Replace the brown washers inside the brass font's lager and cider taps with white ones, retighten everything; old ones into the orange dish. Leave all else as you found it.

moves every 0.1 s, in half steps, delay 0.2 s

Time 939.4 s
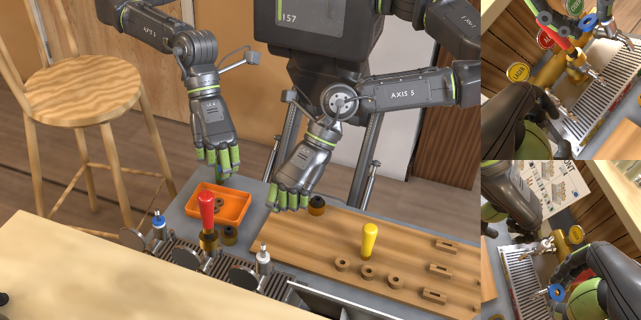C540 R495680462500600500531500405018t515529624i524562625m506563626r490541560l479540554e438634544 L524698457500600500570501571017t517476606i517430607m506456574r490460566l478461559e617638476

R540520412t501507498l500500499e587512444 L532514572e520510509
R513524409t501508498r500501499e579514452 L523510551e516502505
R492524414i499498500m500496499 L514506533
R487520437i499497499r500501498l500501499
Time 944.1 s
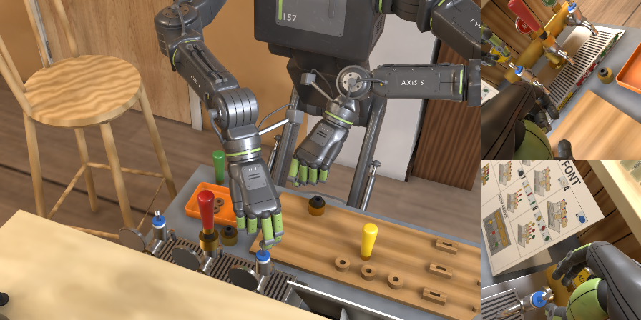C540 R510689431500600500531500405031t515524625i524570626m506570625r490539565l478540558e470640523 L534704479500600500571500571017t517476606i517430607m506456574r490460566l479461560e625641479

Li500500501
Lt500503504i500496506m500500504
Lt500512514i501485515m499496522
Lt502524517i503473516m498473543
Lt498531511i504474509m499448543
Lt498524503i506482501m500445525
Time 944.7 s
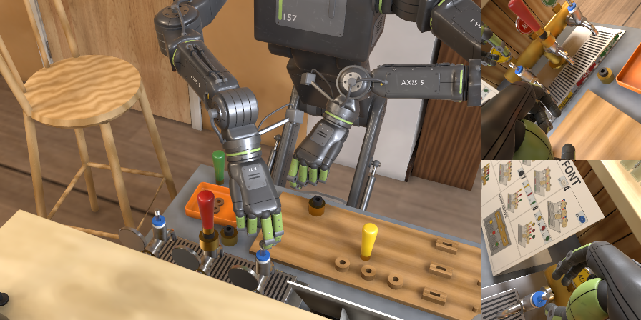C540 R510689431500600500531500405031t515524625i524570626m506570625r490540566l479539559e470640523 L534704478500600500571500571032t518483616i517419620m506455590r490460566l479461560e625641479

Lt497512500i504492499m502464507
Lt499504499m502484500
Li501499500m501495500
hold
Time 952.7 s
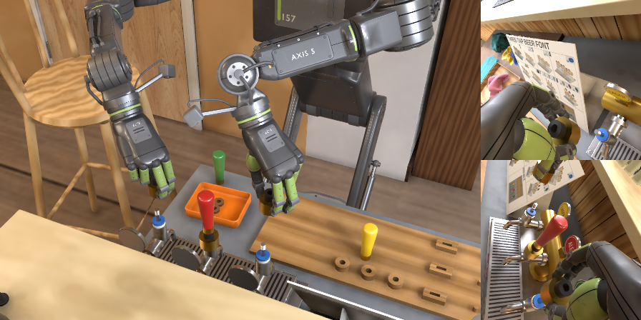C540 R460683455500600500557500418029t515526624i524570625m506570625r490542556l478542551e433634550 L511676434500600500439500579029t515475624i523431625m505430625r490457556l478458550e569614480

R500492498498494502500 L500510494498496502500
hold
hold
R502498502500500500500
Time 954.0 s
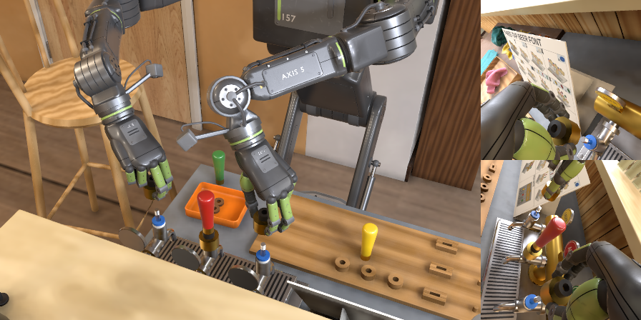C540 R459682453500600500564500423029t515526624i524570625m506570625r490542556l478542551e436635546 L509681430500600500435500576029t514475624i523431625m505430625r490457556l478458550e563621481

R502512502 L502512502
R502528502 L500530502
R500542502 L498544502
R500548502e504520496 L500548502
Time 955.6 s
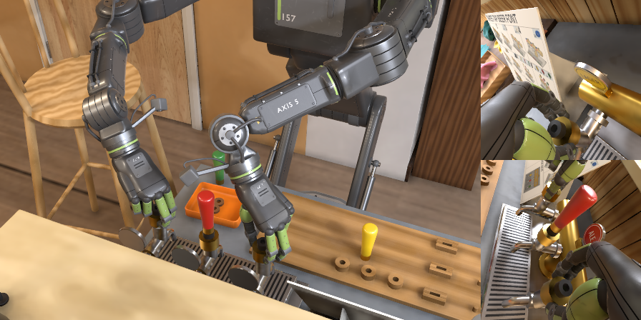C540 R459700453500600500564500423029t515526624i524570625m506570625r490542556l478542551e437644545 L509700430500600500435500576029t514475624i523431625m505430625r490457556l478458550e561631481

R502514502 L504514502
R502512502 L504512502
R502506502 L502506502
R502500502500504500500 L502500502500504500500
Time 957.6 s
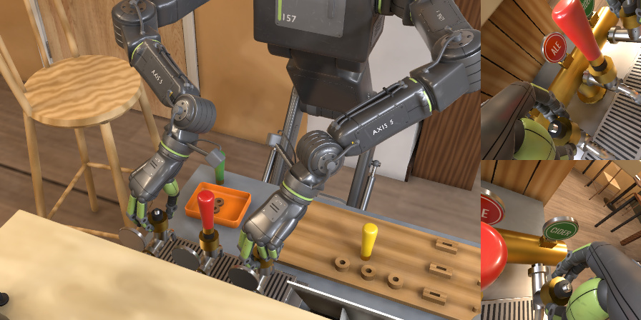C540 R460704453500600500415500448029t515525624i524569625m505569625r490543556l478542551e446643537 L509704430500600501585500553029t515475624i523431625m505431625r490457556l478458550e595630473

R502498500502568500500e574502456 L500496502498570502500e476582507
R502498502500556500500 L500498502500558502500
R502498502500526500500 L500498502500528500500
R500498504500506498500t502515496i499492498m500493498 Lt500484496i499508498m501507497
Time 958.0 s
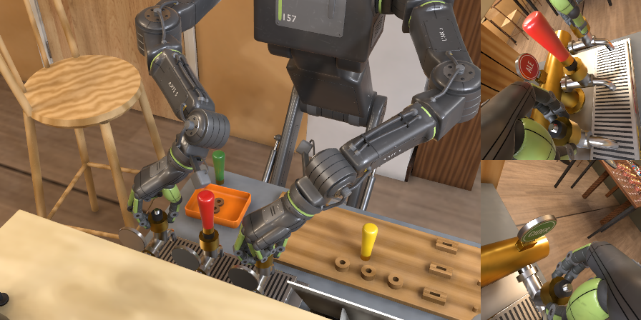C540 R460704453499600500400499493029t515525624i524569625m505570625r490543556l478542551e459644528 L509704430499600500600501507029t516475624i523431625m505431625r490457556l478458550e595646473

R500498502t501500500i500500501m500499500 Lt499500500i500501500m500500501
R500498502500482500500t500498500i500502500m500502500 L500498502500484498500t500502500i500498500m500498500
R502498502500452500500t500497500i500504500m500504500 L502498502500454498500t500504500i500496500m499496500
R500498502500434500500t500495500i500505499m500505500r500499502l500499501e438486535 L502498502500436500500t500505500i500494500m500495500r500501502l500501501
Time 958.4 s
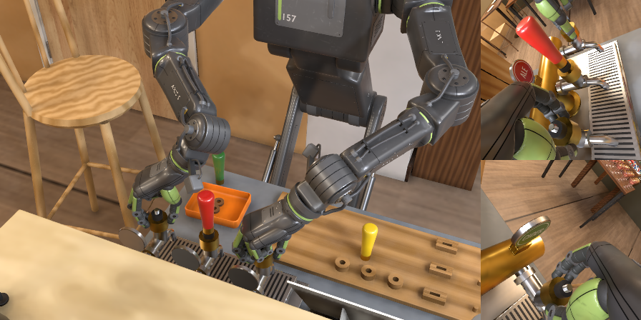C540 R460704453500600500400500498032t515524624i524570626m505571625r490543556l478542551e462644526 L509704430500600500600500502032t516477625i524431625m505430626r490457556l478458550e592648473

R500498504500432500500m501504500r500498504l501498505 L500496504500432500500t500504500i500495500m501497500r501503504l501502505
R500496506500434498500i499501500m501500500r500499503l500499503 L500496506500434500500t500501500i500498500r500501505l501501504e506478498
R498496504500434498500t500499500r500499506l501498505 L498498506500432500500i500501500r500501503l501501505e496502500
R498498502498424500500l500500503 L498500504500422500500r500500502l500501504e484522501
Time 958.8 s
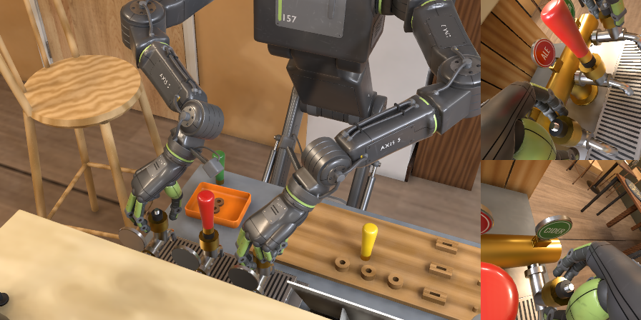C540 R460704453499600501412500453042t515519624i524575625m506576625r490541559l478541554e451641533 L510704429501600500588500547042t515482625i524424625m506426625r490459559l478460553e598642473

R500500502500414500500t500501500r500499505 L500498502500412500500r500500502l500501504
R498496502500414498500r500500502l500500502 L498492502500412500500r500500502
R498498504500418498500r500500502e468492536 L498496502500418500500r500500502
R500498504500422498500 L500496500500420500500r500500502l501500501
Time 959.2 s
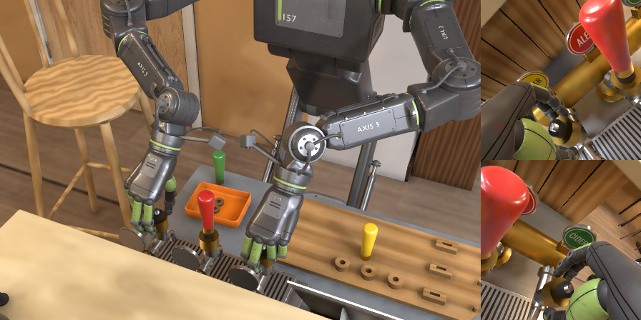C540 R460704453499600501454500411040t515519624i523575626m506574625r490540565l478540557e439640543 L510704430500600500547500588041t516481625i524425625m506426625r490459562l478461558e596644473

R500494500498428498500 L502496500500424498500r500500502
R502498500498432500500l501499501 L502498502500430498500r500500502
R500496502498434500500 L502498504500434500500
R502498504500432500500 L502498502500434500500r500501501
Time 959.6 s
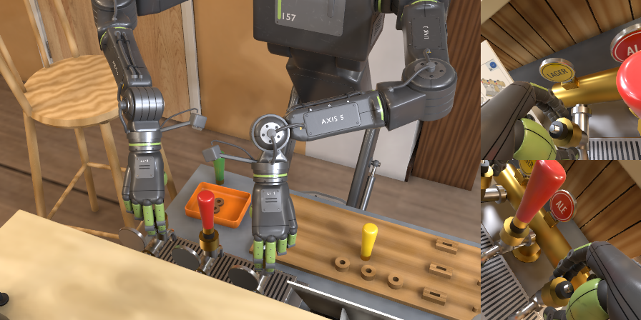C540 R460704453500600500509500400040t515519624i523575626m506574625r490540566l478540559e434640549 L509703430500600500490500600041t516481625i524425625m506426625r490459565l479461560e583645474

R504498502500430500500 L502498502500432498500
R504498502500436500500t500505500i500494500m500495500 L500496502500438498500t499495500i500505500m500505500
R504498502500462500500 L502498502500466500500
Ri500494500m500495500 L504498502500490500500t500495500i500505500m500505500
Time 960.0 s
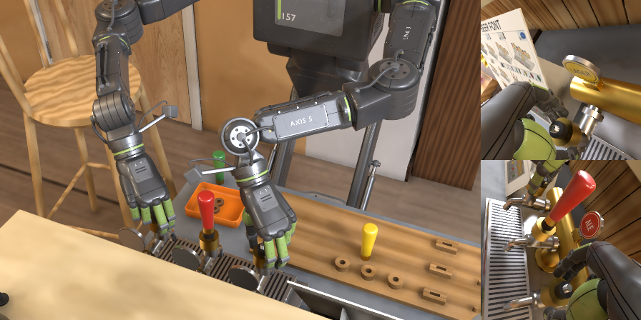C540 R460704453500600500556500417040t515520624i523574626m506574625r490540566l479539560e436646547 L509703430500600500443500582040t516481625i524426625m506426625r490460566l479461560e569647478

Rt500502500i500498500m500499500 Lt500495500i500505500m500500499
Rt501514497i499493498m500494498r500500498l500500498 Lt501492498i499503499m500504498r500500499l500500499
Rt502526492i499488496m500489495r500500497l500500497 Lt501481495i499508498m500510497r500500497l500500497
Rt503532489i498485495m500486494r500500497l501500497 Lt502478493i498510497m500511496
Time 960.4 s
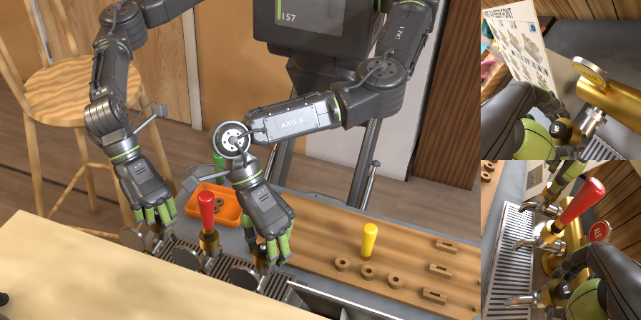C540 R460704453500600500565500424033t515522625i524570626m506570626r490540566l479539560e438648545 L509703430500600500435500576033t515477625i524430626m506428625r490460566l479461560e563647480

R502496502498510500500t502529490r500500497l501501497 L502498502498510500500i499511498m500512497r500500497l501500497
R502496502500536502500t501521494i499489497m500489497r500500497 L504498502500538500500i498512497r500500497e535490482
R502496502500562502500r500500497l500500498 L504498500500562502500t501479494r500500497l501499498
R502496500500570500500r500500497l500500498 L504498500500570502500t501477493m500512496r500500497l500500498
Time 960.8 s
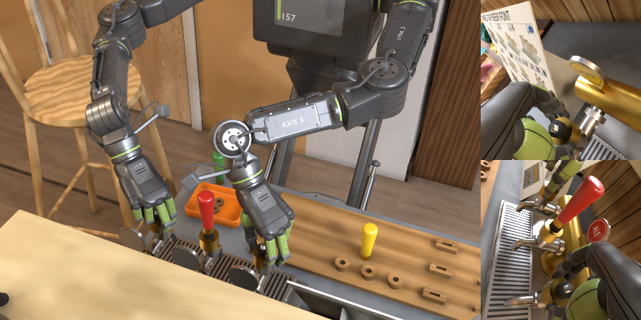C540 R460704453500600500559500420030t515524624i524569625m506570625r490540562l479539556e437648546 L509703430500600500441500580030t515475624i524431625m506430625r490460562l479461556e564647480

R500496500500570500500t503523493i498488497m499487495l500500498 L504498502500568500500t501475493i499512497m500512496r500500497l500500498
R500496502500570500500t504522494i498489498m499488496r500501497l500501498e500494500 L502498502500568500500t501471490i498515496m500514495l500500498
R500496502500574500500l500501498 L502498502502572500500t501469489m500515494r500499498l500499498
R500496502500582500500t503523494i498488497 L502498502500580500500
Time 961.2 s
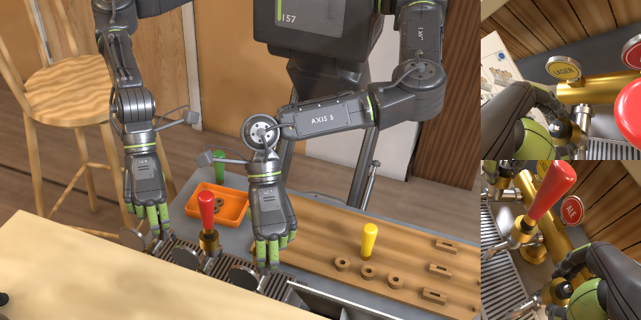C540 R460704453500600500513500401030t515524624i524569625m506570625r491540559l479540553e433642549 L509703430500600500488500599029t516475624i524431625m506430625r491460559l479460554e579645475

R500496502500586500500t502521494r499501499l500501499 L504498502500584502500l500499499e564500495
R500496502500584500500 L504498502502582502500r499499499l500499499e550490497
R500496502500582502500r499501499 L502498502502582500500
R500496502500578502500 L502498500500578502500
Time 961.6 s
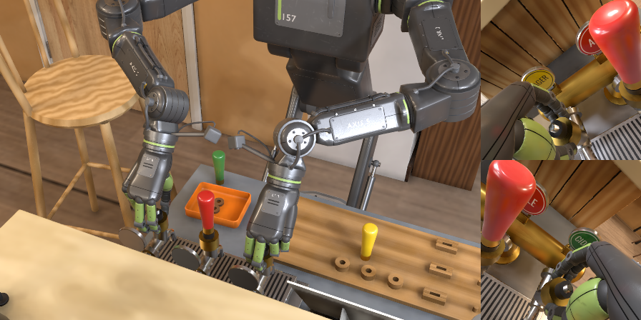C540 R460704453500600500454501411030t515524624i524569626m506570625r490541557l478541551e436643546 L509703430500600500547500588029t515475624i524431625m506430625r491459557l478459552e593645473

R500496502500574500500 L502498500500572502500t502470489r500498499
R500496504500572500500 L502498500500570500500
R500496504500572500500e567504451 L502498500500572500500
R502496504500572500500 L502498500500572502500
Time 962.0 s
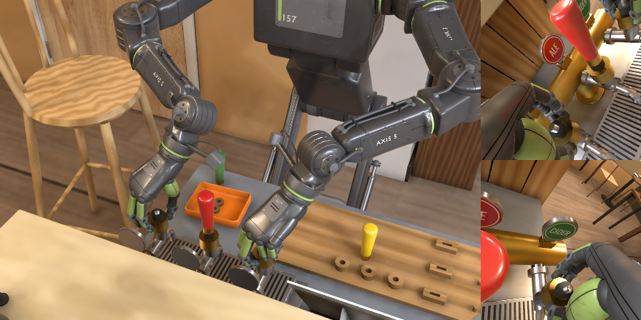C540 R460704453500600500412500452030t515524624i524569626m506570625r490542556l478541551e447644536 L509703430500600500587500548029t516475624i524431625m506431625r490458556l478459551e599645473

R502496504500564500500i498489497r500501499 L500498502500564502500
R502496504500536500500t503524493i498487497m500488496 L500498502500538500500
Rt502516496i499491498m500492497r500501500 L500496502500512500500t499480494i499510497m500509497
Rt500504499i500498499m500498499r500499500 Lt500495499i500502499m500502499
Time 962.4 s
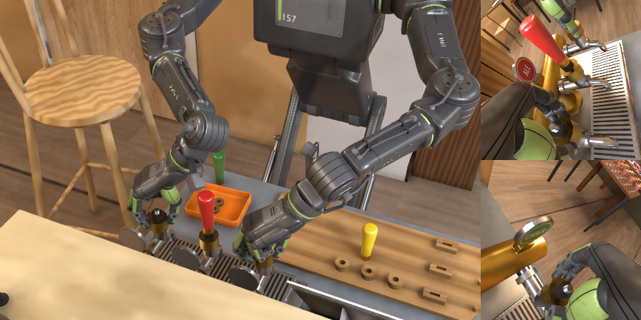C540 R460704453500600500400500499030t515524624i524569626m506570625r490542556l478541551e460646528 L510704430500600500600500502029t517475624i524431625m506431625r490457556l478459551e594650474

R502496504500488500500t500498500i500501500m500501500 L500498502500490498500t500501500i500498500m500499500
R502496504500462500500t500496500i500503500m500503500 L500498502500462498500t500503500i499496500m500497500e520482497
R500496504500438500500t500495500i500504500m500504500 L502498502500438500500t500504500i499495500m500495500
R500498504500430500500e440490535 L500498506500430500500m500496500
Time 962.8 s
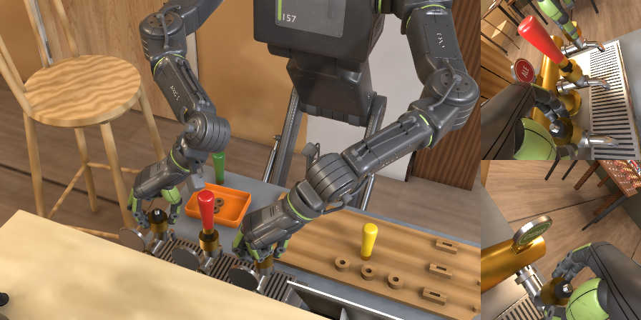C540 R460704453500600500400500494034t516522624i525571626m507572626r490542556l478541551e461646527 L509704429500600500600500507033t517477624i525429625m506429625r490457556l478459551e593650474

R500498502500430500500m500501500r500500502l500499501 L498498506500432500500t500503500i500499500m500499500r500500501l500500501e510482499
R498498502500430500500i499501500r500499504l501498503 L498496504500432500500t499502500r500500503
R498500504500428498500t499500500r500501505l501498505 L500500504502428500500t499501500r500501504l501502505
R500500504500424498500t499501500r500499505 L500498502500422500500t499500500r500502507l500501503
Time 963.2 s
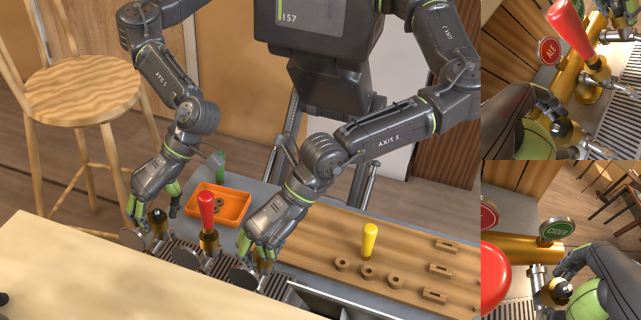C540 R460703453499600500417500444041t516518624i525574626m507575626r490541557l478541552e448644535 L510704430500600500584500555040t517481624i524425625m506426625r490457557l478459552e599644473

R500498504500422500500r500499504e460496540 L500498502500418500500l501502504
R500498502500420500500r500498503l500500502 L500496502500418500500r500500503l501502503
R500498502500418498500r500500502e474494531 L500496502500418500500r500500502l501501503
R500496502500422498500r500500502l500500502 L500496502500420500500t499500500r500500502
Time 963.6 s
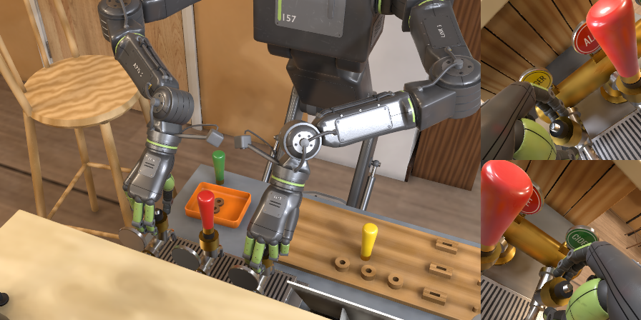C540 R460704453499600501461500408040t515519624i524575626m507575626r490540563l479539556e437643544 L510704430500600500539500592040t516481624i524425625m506426625r490459564l479461556e595643473

R500496502498428498500 L500498502500424498500
R500498502498430500500l500500502 L502500502500430498500l500500501e425502514
R500498502500430500500 L502498502500432500500
R504496502500428500500 L502496502500430500500r500501500
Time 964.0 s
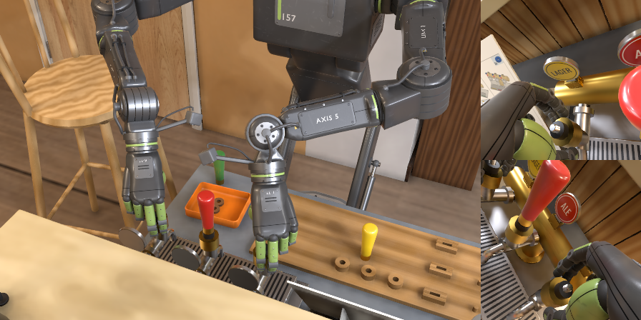C540 R460704453500600500517500402040t515519624i524575626m507575626r490540566l478539558e433643550 L509703430500600500482500598041t515481624i524425625m506426625r490459566l479461559e581644474

R506498502498432500500t500505500i500494500m500494500 L502498502500432500500t500495500i500505500m500505500
R504498502498456500500 L502500502500458500500
Rt500505500i500494500m500494500 L502498502t500495500i500505500m500505500
Rt500504499i500496499m500497499 L504496502500498500500t500501500i500505500m500499500
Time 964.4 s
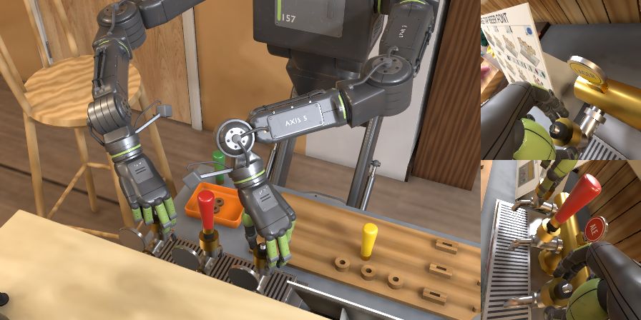C540 R459704453501600500562499421035t515522624i524572626m507571626r490540566l478539560e437649546 L509703430500600500437500578036t515479624i524428625m506429625r490460566l479461559e566645479

R502498504502504502500t501516496i499491498m499492497r500501498l501500498 L504498502500506500500t501494499i499503499m500503499
R502498502502530500500t503527492i498486496m499487495r500500497e489484511 L502498502500530500500t502481495i499508498m500508497r500499498l500499498
R502496502500556500500t503530490i498484495m499485494r500500497l501500497 L502498502500556500500t502476494i499509498m499510497r500500497l501500497
R502496502498568502500t504531490i498483495m500484494r500500497 L504498502500568500500t501479494i499510497r500500497l501499497
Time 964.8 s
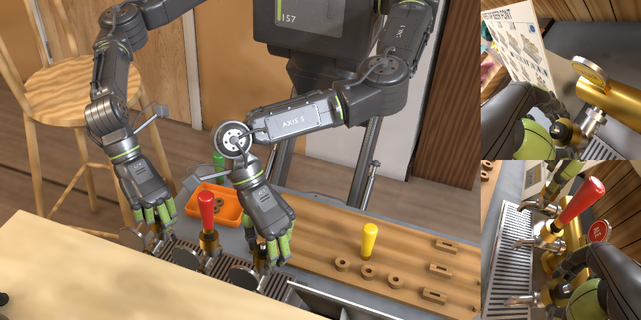C540 R460704453500600500561500421031t514524624i524569626m506569625r490540565l479539559e438649545 L509703430500600500439500579032t515478624i524430625m506430625r490460566l479461559e564645479

R502496502500570502500r500500497l501500497 L504498502500570500500t501479494i498511497m500511497r500500497l501499497e567492481
R502498502500568500500r500500497e498492502 L504498500500568500500t500478494i498512497r500500497
R502498502500572500500r500500497l500500498e506516494 L502498500500572502500t500474491i498515496m500513495r500500497l500500498e565494487
R502498502500580500500t504530489r500501497l500500498 L502498502500578502500t501470490i498515496m500514495r500500497l500500498
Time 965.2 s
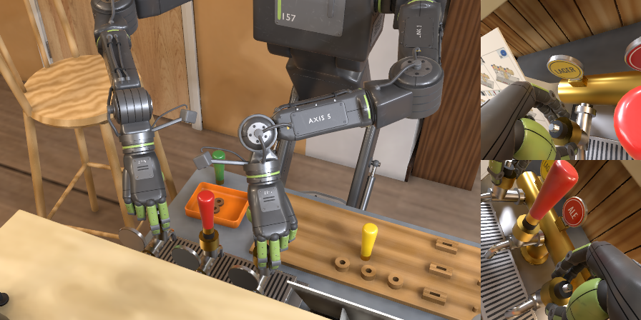C540 R460704453500600500516500401029t515525624i525569625m507569625r490540561l479539555e433643549 L509703430500600500485500599030t517476624i524431625m506431625r490460562l479460555e578644475

R502498502500584500500 L502498502502582500500l500500498
R502496502500584500500t504529490i497484495l500501498 L502498502502582500500t501470490r500499497l500499498e548492496
R502498502500582500500 L502498502500582502500
R502496502500582500500r499501499e553500449 L502498502500580502500e528498499
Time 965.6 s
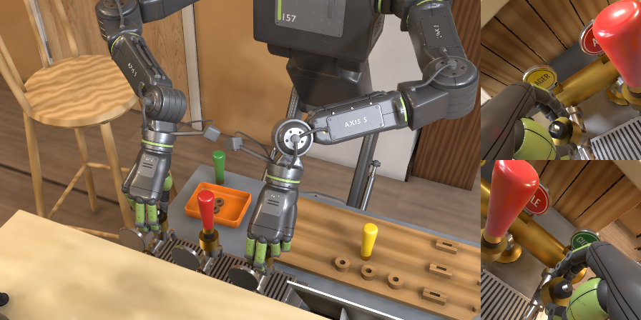C540 R460704453500600500458500409029t515525624i525569626m507569625r490541558l479539553e436644547 L509704430501600500542499591029t516475624i524431625m506431625r490460559l479460553e592643473

R502496502500576500500 L502498502500574502500t500471490r499499499l500499499
R502496502500570500500t503528490m499485494r500501499l500501499 L502498502500568502500
R502496502500568500500 L502498502500568500500
R502496502500570500500 L500498502500572500500r500498499
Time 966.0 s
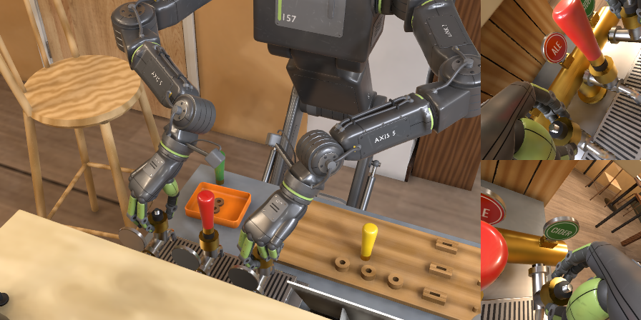C540 R460704453500600500415500448029t515525624i525569625m507569625r490541557l479540552e445645537 L509704430500600500585500552029t516475624i524431625m506431625r490459557l478459551e599642473

R502496502500570500500r500501499l500501500 L500498502500572500500
R502496504500546500500 L500496502500548502500
R502496504500518500500t503525492i497486496m500487495 L500496502500520502500t500475492i498513497m500512496
Rt501510498i499494499m500494499 L500496502498504500500t500489498i499505499m500505499
